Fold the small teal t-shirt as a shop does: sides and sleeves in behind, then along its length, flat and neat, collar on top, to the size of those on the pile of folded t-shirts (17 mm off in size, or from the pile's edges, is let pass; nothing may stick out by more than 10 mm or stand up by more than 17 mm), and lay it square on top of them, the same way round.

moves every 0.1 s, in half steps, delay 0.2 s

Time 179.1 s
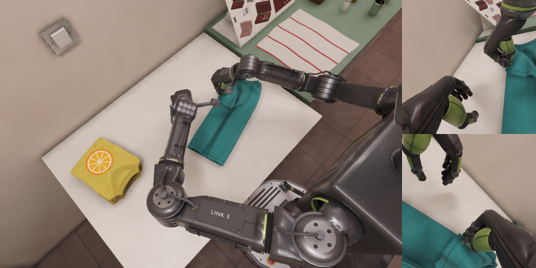C566 R514723400504600498414505551000t515539626i521551626m504549626r487547622l473549609e608691380 L481713376499600507522507403036t515478624i521428625m504428625r487427621l472425609e480652275

R535478490505494510500
R537482491507494511500
R536486492505496510500
R525490495503498505500
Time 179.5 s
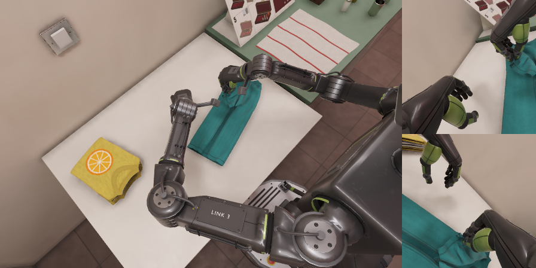C566 R520718399495600503412495547000t515539626i521551626m504549626r487547622l473549609e618694381 L481713376499600507522507403036t515478624i521428625m504428625r487427621l472425609e480652275

hold
hold
hold
hold
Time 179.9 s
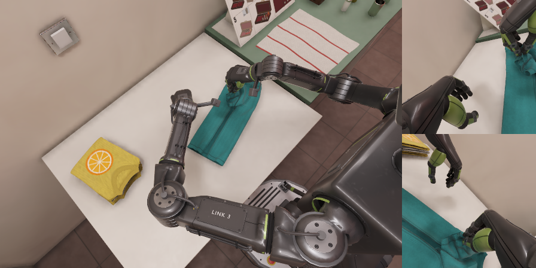C566 R525716398491599505411489545000t515539625i521551626m504549626r487547622l473549609e624695382 L481713376499600507522507403036t515478624i521428625m504428625r487427621l472425609e480652275

R503498499
R507496498501498503500
R516490497501498504500
R523488495503498505500
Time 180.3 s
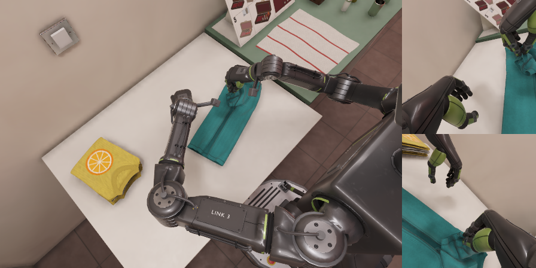C566 R525716398490599505411489544000t515539625i521551626m504549626r487547622l473549609e625695382 L481713376499600507522507403036t515478624i521428625m504428625r487427621l472425609e480652275

R528488492503498505500
R532490493502498507500
R536494492503498509500
R542502494505496510500
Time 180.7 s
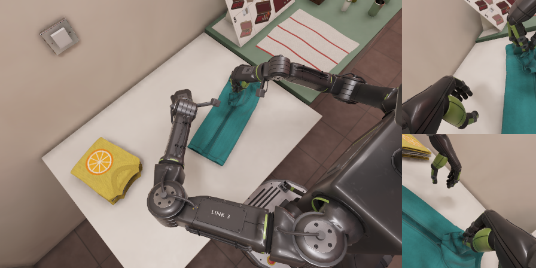C566 R530714397486599507411485543000t515539625i521551626m504549626r487547622l473549609e629696382 L481713376499600507522507403036t515478624i521428625m504428625r487427621l472425609e480652275

R548508494507494513500
R549514497507492517500
R547520498507492517500
R542522499508494515500
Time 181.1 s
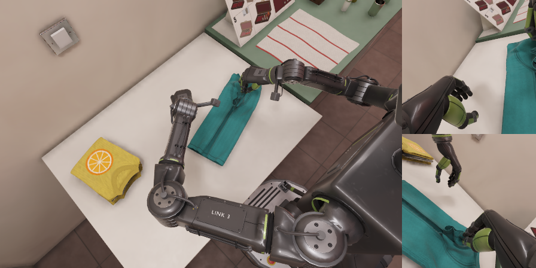C566 R540715396475596510411473538000t515539625i521551626m504549626r487547622l473549609e647698379 L481713376499600507522507403036t515478624i521428625m504428625r487427621l472425609e480652275

R535522501506494514500
R529522503505494512500
R524524503503496509500
R520524502503496509500
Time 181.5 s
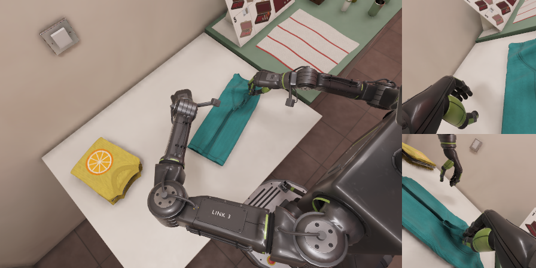C566 R547721397465593513413462532000t515539625i521551626m504549626r487547622l473549609e661697375 L481713376499600507522507403036t515478624i521428625m504428625r487427621l472425609e480652275

R516522503504496508500
R514520502502496507500
R511518504502498507500
R506510502
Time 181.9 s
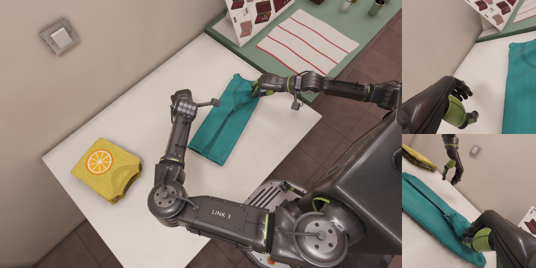C566 R551726398459590514415456529000t515539625i521551626m504549626r487547622l473549609e667695373 L481713376499600507522507403036t515478624i521428625m504428625r487427621l472425609e480652275

R503504499
hold
hold
hold
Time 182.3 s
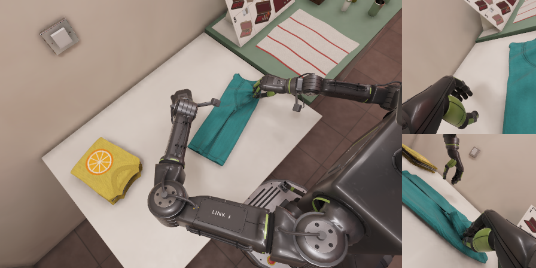C566 R552728398457589515416455529000t515539625i521551626m504549626r487547622l473549609e668696372 L481713376499600507522507403036t515478624i521428625m504428625r487427621l472425609e480652275

hold
hold
R499496497
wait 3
R501498498
R499500497
R494502500
R489504501
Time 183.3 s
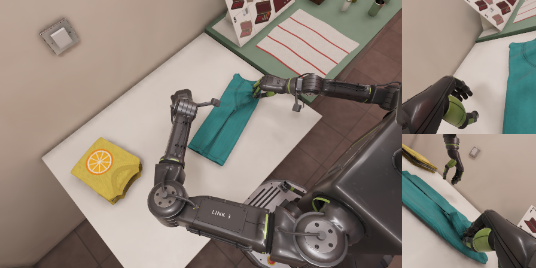C566 R551727398457589514416455529000t515539625i521551626m504549626r487547622l473549609e668696372 L481713376499600507522507403036t515478624i521428625m504428625r487427621l472425609e480652275

R488504498
R488500498t501515495i500492497m500497498r500501500l499501500
R487494502t500506497i500500499m500504499r500507500l498507500
R491492503t500496499i500508500m500511500r500510500l498512501
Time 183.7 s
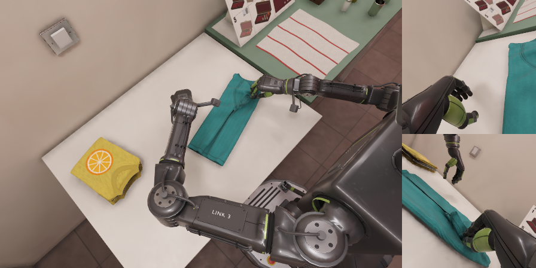C566 R548729398457589514416455529000t515539625i521551626m504549626r487547622l473549609e665697372 L481713376499600507522507403036t515478624i521428625m504428625r487427621l472425609e480652275

Rt500492499i499510499m500512499r500513500l501511500
R503496497t500491500i500510499m500510500r500510500l501509500
R510496495i500507500m500506500r500508500l501506499
R514496494501498498500t500496500i500504500m500504500r500505500l500506500
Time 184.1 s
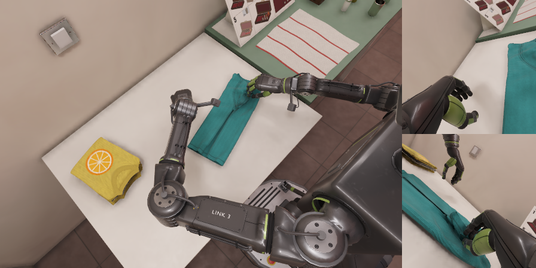C566 R547728399457589514416455529012t515533624i521560625m504560625r487560622l472561609e664697373 L481713376499600507522507403036t515478624i521428625m504428625r487427621l472425609e480652275

R517496493
R516494495499500497500t500497500i500503500m500503500r500503500l500504500
R514492496499500497500
R508488501498500493500t500495500i500505500m500505500r500505500l500504500
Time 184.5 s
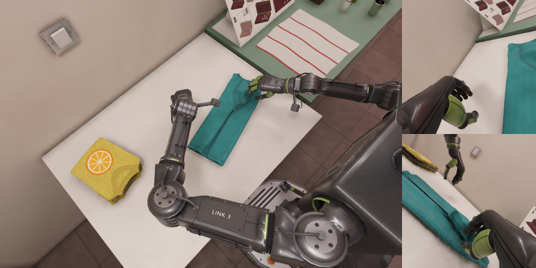C566 R550727398458590514415456528019t515530624i521564625m504564625r487565622l472567609e666696373 L481713376499600507522507403036t515478624i521428625m504428625r487427621l472425609e480652275

R503486505497502491500
R498480512495502488500t500493500i500506500m500507500r500507500l500507500
R496476518495502484500
R493474521493502481500t500492500i500507500m500507500r500507500l500508500
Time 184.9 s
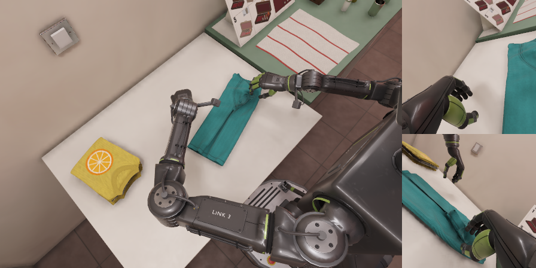C566 R552725399464593512412462530030t515524624i521570625m504570625r487570622l472572609e666693376 L481713376499600507522507403036t515478624i521428625m504428625r487427621l472425609e480652275

R493478521493502481500
R491486520495502484500t500493500i500507500m500506500r500507500l500506500
R490494518494500486500
R490496518496500486500t500494500i500506500m500506500r500506500l501505500
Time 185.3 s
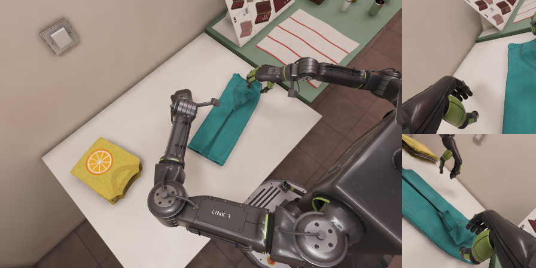C566 R550721404478597508409476533045t515517624i521577625m504577625r487578622l472580609e659690384 L481713376499600507522507403036t515478624i521428625m504428625r487427621l472425609e480652275

R491498516495502488500l501504500
R489500513495502488500t500494500i500505500m500506500r500505500l501503500
R489500513497502489500i500504500l500503500
R488500511497500491500t500495500i500505500m500505500r500504500l500504500
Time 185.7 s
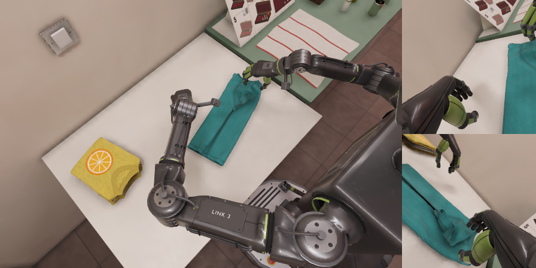C566 R548721408487599504407487534057t515511624i521583625m504583625r487584622l473586609e652688387 L481713376499600507522507403036t515478624i521428625m504428625r487427621l472425609e480652275

R491502510496500492500m500503500
R491502510498500493500t500497500i500504500m500503500r500504500l500504499
R491502508498502493500i500502500l500502499
R494500505499502496500
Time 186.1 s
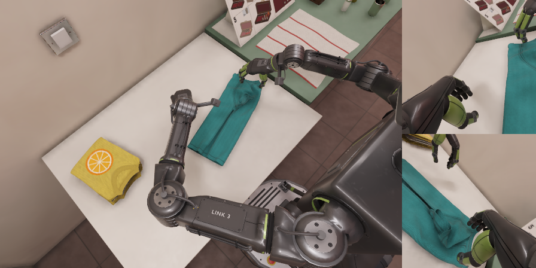C566 R546722410493600502406493534066t515506624i521587625m504588625r487588622l473590609e648688389 L481713376499600507522507403036t515478624i521428625m504428625r487427621l472425609e480652275

hold
hold
hold
hold
R501506498500498500500
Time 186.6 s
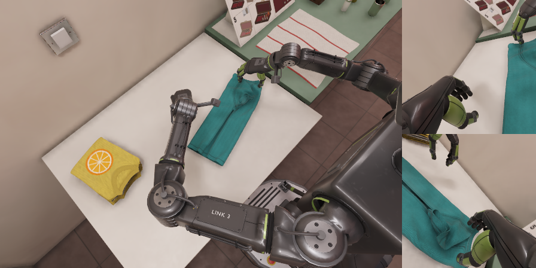C566 R545722411496600501406496535069t515505624i521589625m504589625r487590622l472591608e644687389 L481713376499600507522507403036t515478624i521428625m504428625r487427621l472425609e480652275

R501514498t500499500i500501500m500501500l500501500
R501518498500496500500
R501520498500496500500
R501522498500496500500
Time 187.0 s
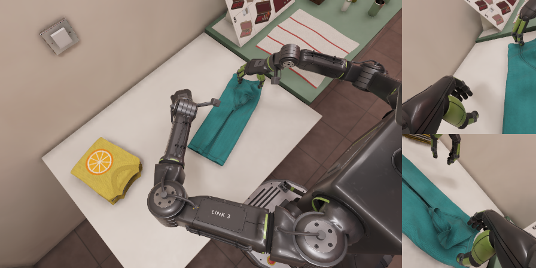C566 R545725411496600501406496533070t514504624i521590625m504589625r487590622l472592608e645688389 L481713376499600507522507403036t515478624i521428625m504428625r487427621l472425609e480652275

R501522496500496500500t501499500m500501500r500501500
R501518498
R501514498502498501500t500497500i500503500m500503500r500503500l500502499
R500508500
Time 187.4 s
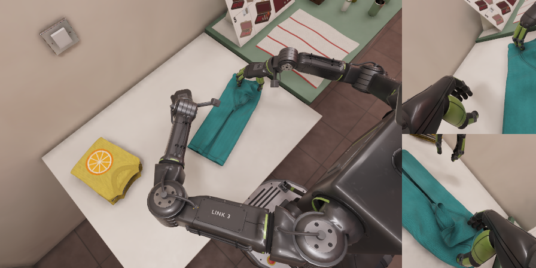C566 R545730411497600501405496531071t515504624i521590625m504590625r487591622l472592608e645689388 L481713376499600507522507403036t515478624i521428625m504428625r487427621l472425609e480652275

R498502499500498500500t500496500i500504500m500504500r500504500l500504499
R496498499t500497500
R496496499t500495500i500504500m500504500r500504500l500503499
R496498501t500495500
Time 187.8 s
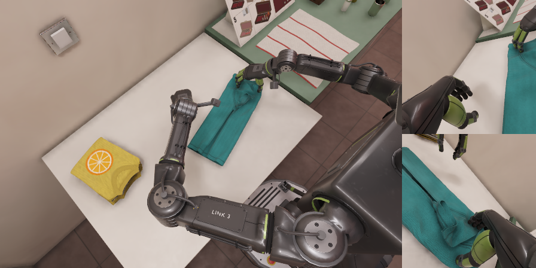C566 R545732411496600501405496530078t515501625i521593625m504594625r487594622l472596607e644689388 L481713376499600507522507403036t515478624i521428625m504428625r487427621l472425609e480652275

R496498501t500495500i500504500m500504500r500504500l500504498
R496498499i500503500
R496498499t500496499i500504500m500505500r500504500l500504498
R496498499t500498500m500503500
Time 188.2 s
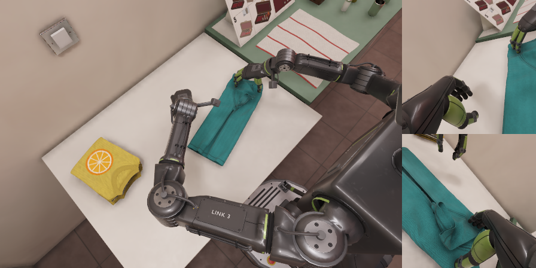C566 R544732411496600501405496530088t515495625i521598625m504598625r487598622l472598606e643689388 L481713376499600507522507403036t515478624i521428625m504428625r487427621l472425609e480652275

R496498499
R498498499
hold
hold
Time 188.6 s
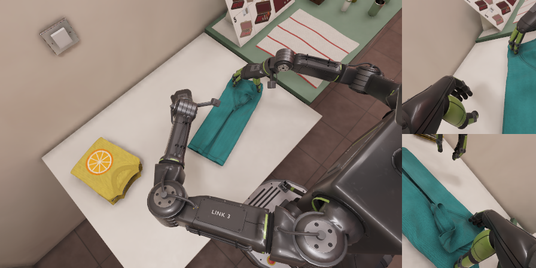C566 R543732412497600501405496530094t515492624i521601625m504601625r487601622l472601604e642690388 L481713376499600507522507403036t515478624i521428625m504428625r487427621l472425609e480652275

R501500498499500497500
R500504500497500495500
hold
Rt501499500i500502500m500502500r500502500l500501500
Rm500503500
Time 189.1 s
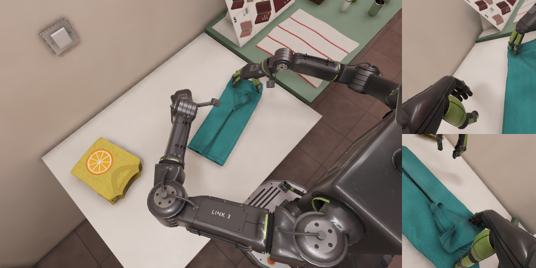C566 R542732412499600500405499530094t515492624i521601625m504601625r487601622l472601604e641689388 L481713376499600507522507403036t515478624i521428625m504428625r487427621l472425609e480652275

R498500499t501497499i500503499m500505500r500504500l500502499
Rt500497499
R496498499t500495498i500503499m500505500r500503499l500504498
R496498499m501504500
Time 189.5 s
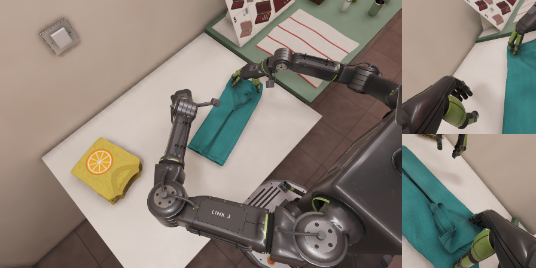C566 R542732412499600500405499530096t515490624i521602625m504605625r487605622l472602603e640689388 L481713376499600507522507403036t515478624i521428625m504428625r487427621l472425609e480652275

Rt500497499m501504500
R500498500t500499500
Rt500501501m500501500
hold
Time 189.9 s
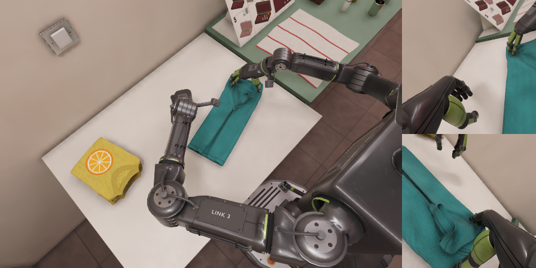C566 R542732412499600500405499530096t515486622i521606624m504608625r487606621l472604602e640689388 L481713376499600507522507403036t515478624i521428625m504428625r487427621l472425609e480652275

R501498498
Rm500499499
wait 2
Rm499499500
hold
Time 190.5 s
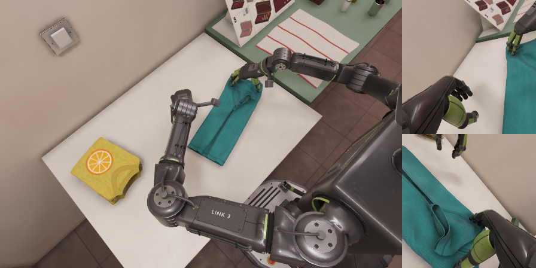C566 R541732412499600500405499530096t515487623i521606624m504607625r487606621l472604602e640689388 L481713376499600507522507403036t515478624i521428625m504428625r487427621l472425609e480652275

Rm500499501
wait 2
Rm500499500
hold
Ri500499500m500499500 Lt500501500i500499500m500499500r500499500l500499500
R501494498m500499500 L511498499502496501500
R501488498t500501500m500498500l499500500 L526498498500492500500t500502500i500498500m500498500r500498500l500498500
R501482498 L539498497500490500500m500499500
R503480499t500502500i500499500r501499500l500499500e499488510 L544498499500490500500t500502500i500498500m500498500r500498500l500498500
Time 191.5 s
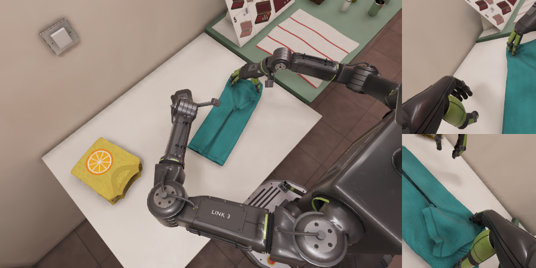C566 R541732412499600500405499530096t515487623i521605624m504606625r487606621l472604602e640689388 L482713376499600508524508403037t515479624i521427625m504427625r487427621l472425609e480652275

R503480499t500501500l500501500 L546500500498488499500t500502500
R501478498502498501500t500502501i500499501m500499500r500498500l500501500 L548502500498486499500t500502500i500498500m500498500r500498500l500498500e508506521
R501482498t500500501r500499500 L552502500500484500500t500502500e509506524
R501484498500498500500t500502501i500498501m500497500r500497500l500499501 L552502500500484500500t500502500i500498500m500498500r500498500l500498500
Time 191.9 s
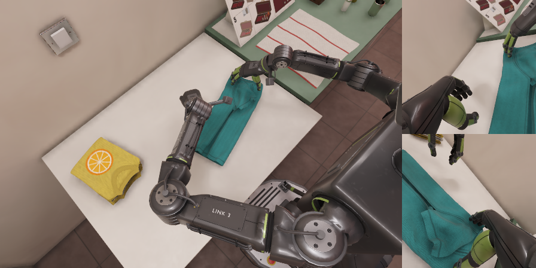C566 R542728412499600500404499530096t515489623i521604624m504605625r488606621l472602603e640687390 L492713377498600507532507406041t515481624i521425625m504425625r487425621l472423609e481654278

R501486498500492500500m500498500 L553504498498484499500t500503500i500498500m500498500r500498500l500498500
R501490498500482500500t500503501i500497501m500497500r500497500l500498501 L555504498498482499500t500502500
R503492499500478500500t500504501m500499500r500497500 L554506500498482499500t500503500i500497500m500497500r500497500l500497500
R505492497500476500500t500501500i500499500m500498500l500499500 L552506500498482499500i500498500m500498500
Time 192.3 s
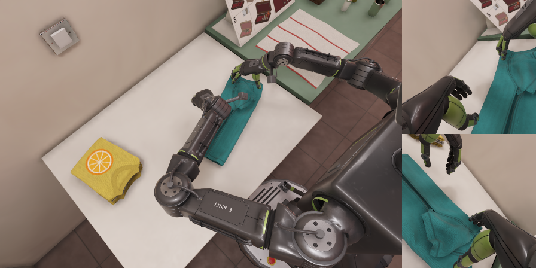C566 R541725412499600501403498525096t515491624i521602625m504602625r488603621l472601604e640686391 L503715377498600506544506410046t515484624i521423625m504423626r487422621l472420609e484657283

R505494497500474500500t500504500i500497500m500496500r500496500l500499501 L551508499498480499500t500503500i500497500m500497500r500497500l500497500
R506492495500474500500t500504499m500494500r500495500l500499501 L547508498498480499500
R508492496500474500500t500504500i500496500m500494500l500496502 L542510499498480499500t500504500i500497500m500497500r500497500l500497500
R510494495500472500500t500505500i500496500m500495500r500495501l500497501 L539510497498478499500t500502500m500498500r500498500e527514536
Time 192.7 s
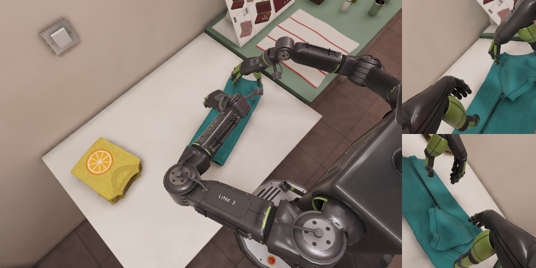C566 R542724412499600500400499506089t515495625i521599626m504599625r488599621l472600605e640683393 L515717377498600504557505418052t515486624i521420625m504420626r487419621l472417609e489661291

R512494495500472500500t500505500m500496500l500495502 L534510498499478497500t500504500i500496500m500496500r500496500l501497500e525512533
R512494495500472500500t500505500i500497499m500495500r500495500l500497501 L528512498500480500500t500502500i500498500m500498500r500498500
R512494495500474500500t500504500i500497500m500496500r500496500l500498501 L521512498498480499500t500504500i500496500m500496500r500496500l501498500
R514494496501474498500t500505500i500496500m500495500r500496500l499498501 L518512497498480499500t501502500i500498500m500498500r500498500l500498500
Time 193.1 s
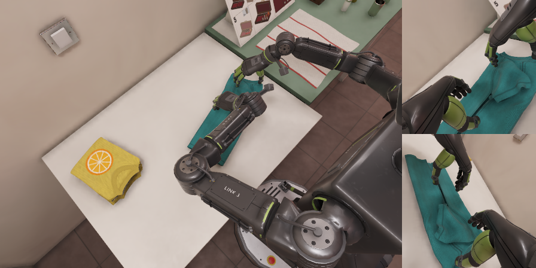C566 R544723411499600500401499487079t515500624i521595626m504593625r488594622l473593608e640682394 L522719377498600503568503427057t515489624i521417625m504417626r487417621l472414609e493664296

R514494494501474498500i500495500m500496500r500496500 L511510499500482500500t501503500i500497500m500497500r500497500l500498500
R514496494500474500500t500505500m500495500r500495500l500497500 L505512497500486500500l500498500
R516496495500474500500i500496500 L501512498501492498500
R516496495500476500500t500501500i500499500m499500500r500495500l500496500 L501512498
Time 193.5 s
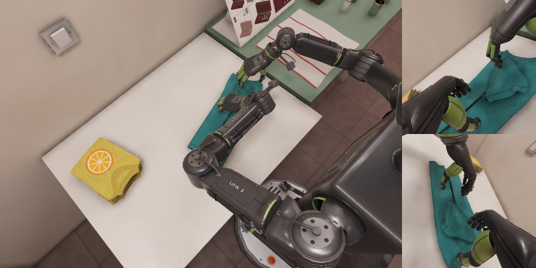C566 R548723411499600500406499465067t515506624i521589625m504587625r488588622l472589609e639680395 L526722377498600502579503439064t515493624i521414625m504413625r487413621l473411609e499668301

R516496495500478500500t500505500i500497500m500499500 L499514497500500500500
R516496495501478498500i500495500m500495500r500496500l500497500 L499516496
R514496494501480498500m500495500 L501514496
R514498494500482500500t500504500i500495500m500495500r500497500l500497500 L501512498
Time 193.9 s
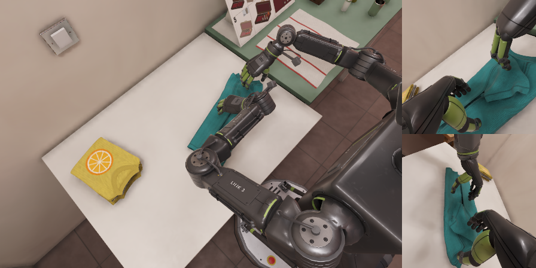C566 R551722410499600500414499449060t515510624i521586625m504585625r488583622l472584609e639679396 L526726377498600502580502441066t515494624i521413625m504413625r487412621l473412610e500670301

R514498494500482500500t499500500i500499500m500500501 L499512497
R514498494500484500500t500505500i500498500m500499500r500497500l500497500 L499512497
R513496493501486498500t500499500i500499500 L499512497
R512498495501488498500t500504500i500497500m500498500l500499500 L501510498t500502500i500498500m500498500r500498500l499497499e503498503
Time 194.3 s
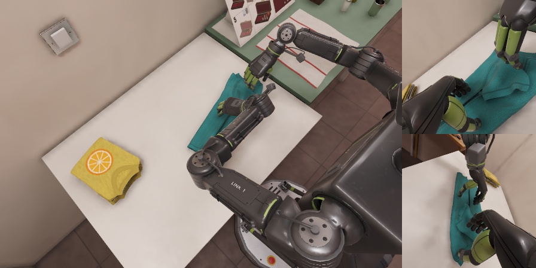C566 R554722410499600500422499437052t515514624i521581625m504580626r488580622l472581609e639679396 L526729377498600502580502440066t515494624i521413625m504413625r487412621l473412610e500671301

R508498496500492500500t500499500i500499500m500499500 L501506498
R503498497500496500500t500505500i500498500m500499500 L498502499t500503500i500498500r500498500l499496499
Rt500501500 L496502499t500504500i500497500m501496500r500498500l500496498
Rt500506500i500496500m500498500 L496500499
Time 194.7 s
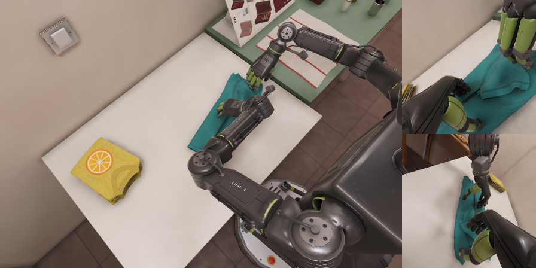C566 R556722409500600500427500431048t515516624i521579625m504579625r488578622l472580609e639678396 L526731378498600502580502441068t515494624i521412625m504412625r487411621l473411609e501671301

Rt500499500i500499500m500499500 L496500499t500506500i500495500m501494500r500497500l500497499
Ri500499500m500499500 L496500499m500494500l500497499
L496500501t500507500i499494500m500493500r500496500l500497499
Lt500507499i500496500m500493500r500496500l500498499
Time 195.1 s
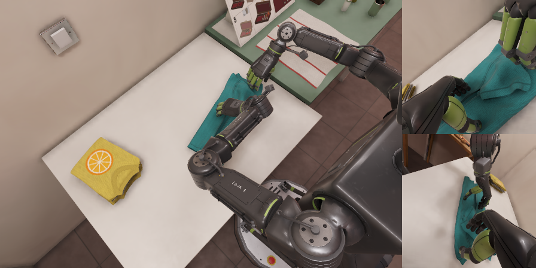C566 R557722409500600500428500431043t515519625i521577625m504578625r488578622l472580609e639678396 L525731378498600502580502440074t515497625i521409625m504409625r487409621l472407608e500671301

L498500499t500507499i500498500m500494500r500496500l500496498
L496500499
hold
L499500497t500494501i500502500m500501500r500504500l499500500
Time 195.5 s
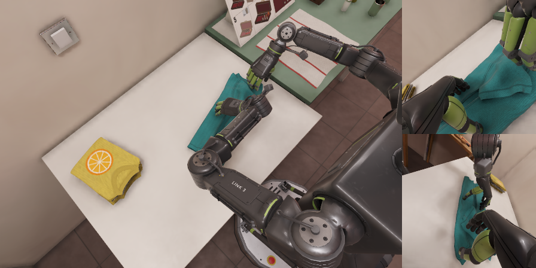C566 R557722409500600500428500431045t515517624i521577625m504577625r488578622l472580609e639678396 L524731379498600502580502441087t515504624i521403626m504401625r487404621l473406607e500671301

Lt500486502i500505501m500504500
Lt500480501i500508501m500506500
hold
Lt501491500i500504500r500502500l500499500
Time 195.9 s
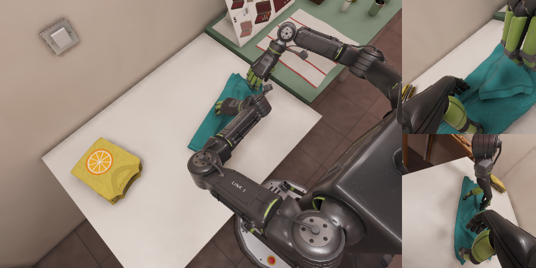C566 R557722409500600500428500431045t515517624i521577625m504577625r488578622l472580609e639678396 L524731379499600502580502440080t515500625i521406626m504403625r487407621l473408608e500671301

Lt501498499m500503500r500505500l500502501
Lt501498499i500503499m500504500r500506500l500503501
Lr500505500l500504501
Li500504499m500504500r500505500l500505500
